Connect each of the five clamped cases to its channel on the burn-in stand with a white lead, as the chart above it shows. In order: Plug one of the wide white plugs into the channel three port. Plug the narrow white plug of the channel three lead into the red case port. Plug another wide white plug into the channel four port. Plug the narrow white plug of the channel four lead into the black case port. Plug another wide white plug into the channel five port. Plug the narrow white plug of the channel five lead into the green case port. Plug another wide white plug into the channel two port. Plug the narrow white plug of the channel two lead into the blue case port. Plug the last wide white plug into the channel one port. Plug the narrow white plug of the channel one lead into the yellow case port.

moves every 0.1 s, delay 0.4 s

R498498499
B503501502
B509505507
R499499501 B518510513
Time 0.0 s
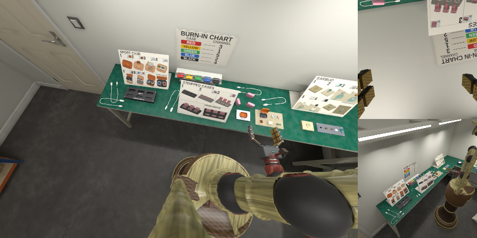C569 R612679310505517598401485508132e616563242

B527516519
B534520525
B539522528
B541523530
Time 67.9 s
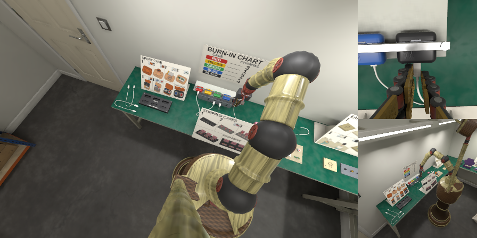C569 R607738375500600500594500466011e584580322

hold
R500497498
R500486496
R503477492501498500500
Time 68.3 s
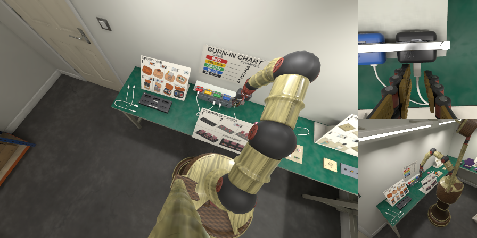C569 R607738375500600500594500466022e585580321

R519480486503490498500
R537493478505481497500
R553503473506474495500
R561506472506470493528
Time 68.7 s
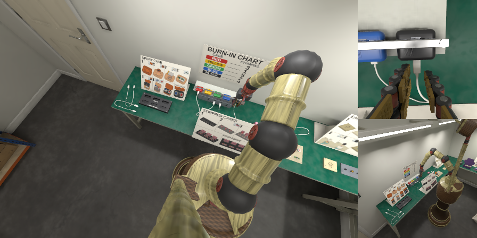C569 R607734374500600501594500467022e584576319

R563508471505469490500
R562508470505469488500
R561508470503469487500
R561507470501469485500
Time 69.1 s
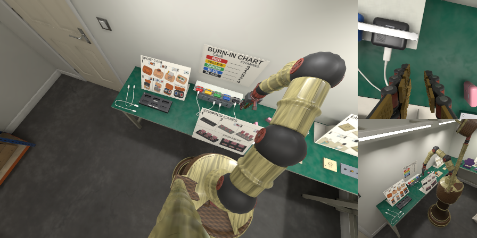C569 R626734365505599509600495499022e595574312

R562507471499469484500
R562506472498469484500
R563505472495469486500
R564503473492469489500
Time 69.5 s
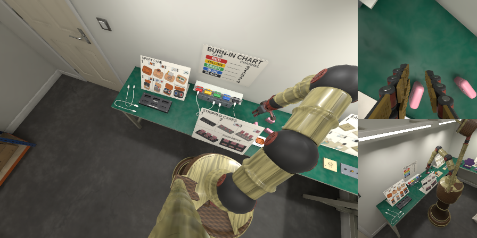C569 R651737354516597518589478540033e608577303

R564500473488470495500
R561498474486472500500
R560496472485473505500
R559497471484472508500
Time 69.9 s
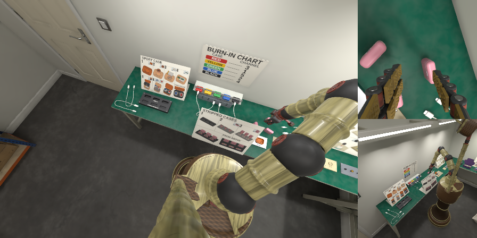C569 R676741343526594521558468575050e621582296

R558499472486473511500
R552505475489476511500
R535513482493484508500
R516518490497491504500
